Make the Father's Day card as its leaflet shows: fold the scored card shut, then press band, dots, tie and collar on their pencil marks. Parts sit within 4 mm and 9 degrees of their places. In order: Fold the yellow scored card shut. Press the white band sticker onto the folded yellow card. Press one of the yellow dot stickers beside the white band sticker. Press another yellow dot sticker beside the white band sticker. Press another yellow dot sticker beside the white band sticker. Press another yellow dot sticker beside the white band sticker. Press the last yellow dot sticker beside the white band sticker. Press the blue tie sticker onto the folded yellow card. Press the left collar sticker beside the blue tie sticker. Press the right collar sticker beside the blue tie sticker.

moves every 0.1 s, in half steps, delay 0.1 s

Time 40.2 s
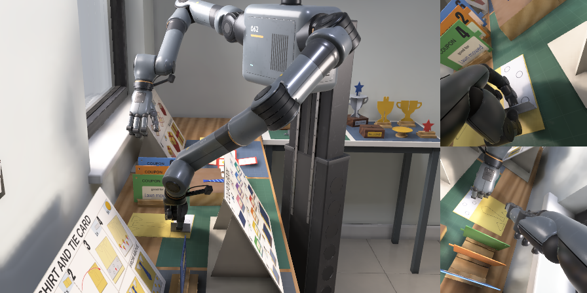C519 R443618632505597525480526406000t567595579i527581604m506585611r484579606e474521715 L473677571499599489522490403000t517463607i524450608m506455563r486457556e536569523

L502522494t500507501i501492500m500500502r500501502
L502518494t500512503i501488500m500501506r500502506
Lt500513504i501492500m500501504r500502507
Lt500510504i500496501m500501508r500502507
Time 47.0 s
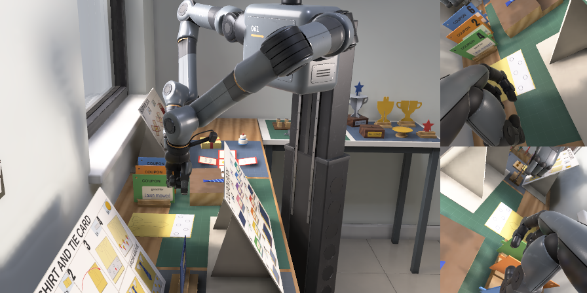C519 R471641634505600503493503400016t517522608i526566609m506544575r487540567e477528718 L478637548505593463521463410010t517472607i526435609m506456574r487460567e539532506

R586530461490506487500t500501500e521574510 L511426423504500498500
R589532463491508489500t500503500i500501501e539584513 L509428421506500500500
R590534469491510492500t500504500i500501500e560584519 L511428423507500498500
R592534476494512495500t500504499i500497498 L511426420507498498500
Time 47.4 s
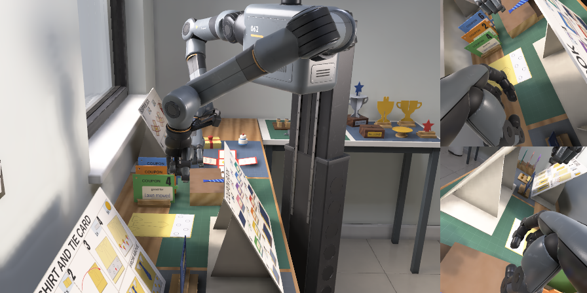C519 R491648625515599494489496401014t517524608i526564609m506544575r487540567e482545721 L480620531505594466521466409010t517472607i526435609m506456574r487460567e552522499

R594536486497514500500t500502500i500501500 L511428420508498499500
R595540497500514506500 L512430418511500499500
R596542508505514510500i500502501 L512432415516500500500
R592544518510516513500e649534504 L510444427516498500500
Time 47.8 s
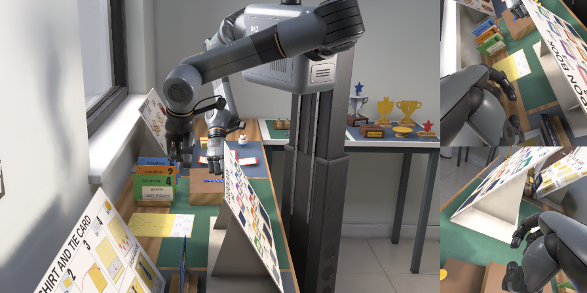C519 R511656621514599490478494403011t517527607i526565609m506544575r487540567e504562725 L483604514505596472522472407010t517472607i526435609m506456574r487460567e563517496

R586548532516516519500e657516495 L505472460508498499500
R569542533516512519500e639500488 L499494489
R536522520 L497500500
L496500502500500500500
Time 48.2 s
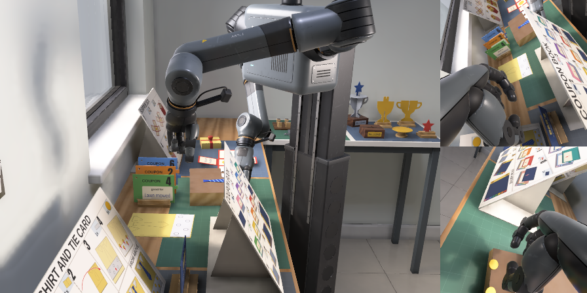C519 R529666627501600499467500405011t517527608i526565609m506544575r487540567e536566724 L484597504504598479522479405010t517472607i526435609m506456574r487460567e567517496

R497500500500500500500 L496502502
hold
hold
hold
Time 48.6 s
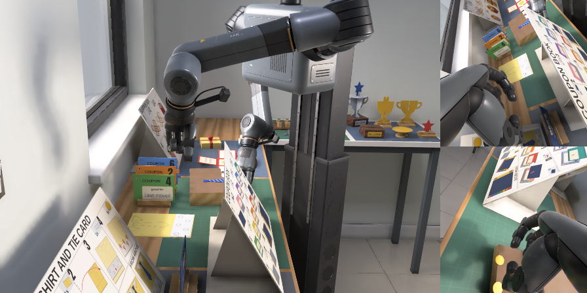C519 R530666628500600500467500406011t517527608i526565609m506544575r487540567e539566723 L484597505504598479522479405010t517472607i526435609m506456574r487460567e567517496

hold
L501500498
hold
hold
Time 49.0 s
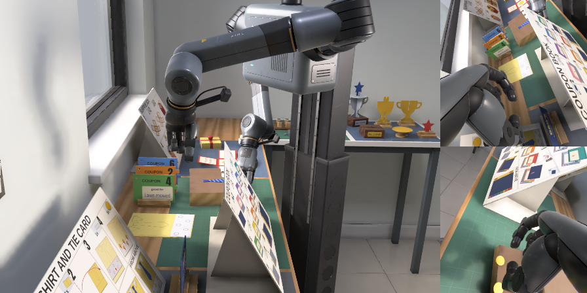C519 R531666628500600500467500406011t517527608i526565609m506544575r487540567e539566723 L484597504504598479522479405010t517472607i526435609m506456574r487460567e567517496

hold
R501514498 L502500501
R500528497
R500532497
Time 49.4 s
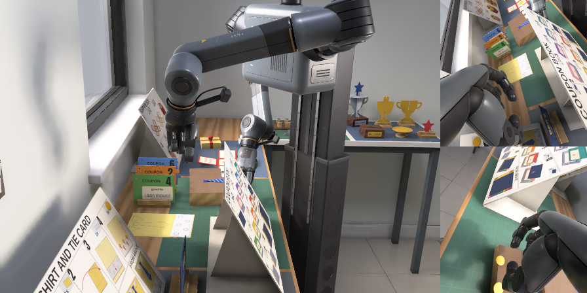C519 R530668628500600500467500406011t517527608i526565609m506544575r487540567e539567723 L484597504504598479522479405010t517472607i526435609m506456574r487460567e567517496

R500530497
R500526497
R500522500
R502512501
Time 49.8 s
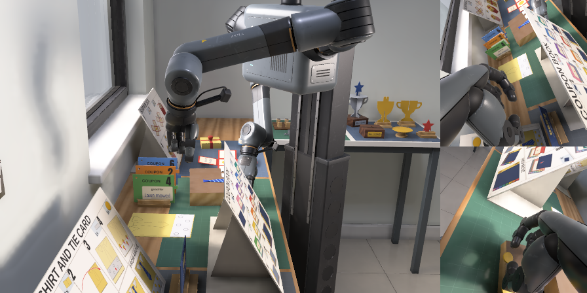C519 R531674627500600500467500406011t517527608i526565609m506544575r487540567e542571720 L484597504504598479522479405010t517472607i526435609m506456574r487460567e567517496

R502504501
hold
hold
R502500501t500505500i500496500
R502498501
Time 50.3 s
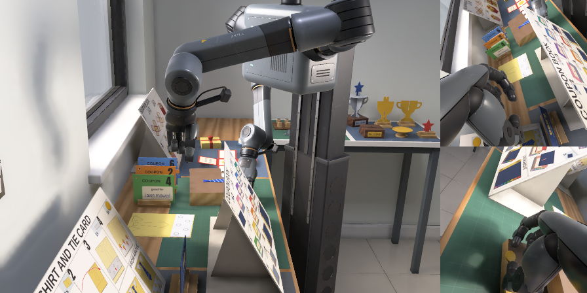C519 R531675627500600500467500406011t517527607i526565609m506544575r487540567e543571719 L484597504504598479522479405010t517472607i526435609m506456574r487460567e567517496

Ri500495500
Ri500495500
Rt500496500i500496500
Rt500496500i500495500
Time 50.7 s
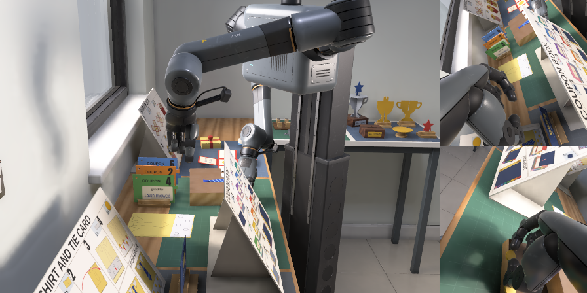C519 R531675627500600500467500406003t517532607i525559609m506544575r487540567e543571719 L484597504504598479522479405010t517472607i526435609m506456574r487460567e567517496

Rt500499500i500499500
R500500500t500504499i500498498m500499498r500501498
Ri500498498m500500497r500500497
R502498501t501504499i500496498m500500497r500500497
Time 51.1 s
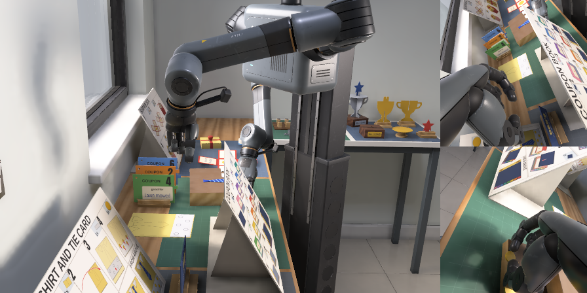C519 R531675627500600500467500406003t517531607i525558609m506544574r487541565e543571719 L484597504504598479522479405010t517472607i526435609m506456574r487460567e567517496

R500494500m500500497r500500497
R500488500t501504499m500500497r500500497
R500482500m500500497r500500497
R495478496502502501500m500500497r500500497
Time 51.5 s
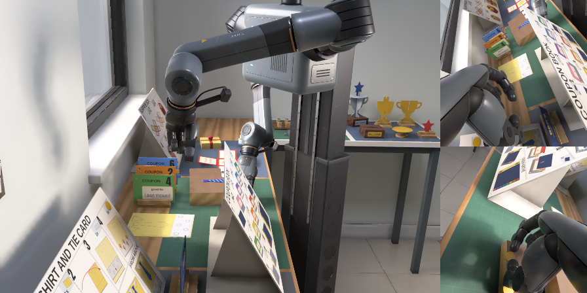C519 R531673627500600500467500406003t518531608i525557609m506544570r487540562e542570720 L484597504504598479522479405010t517472607i526435609m506456574r487460567e567517496

R467476477503512503500m500500497
R438474455507518504500
R426476445509512502500m500500497r500501499
R423480442508502499500
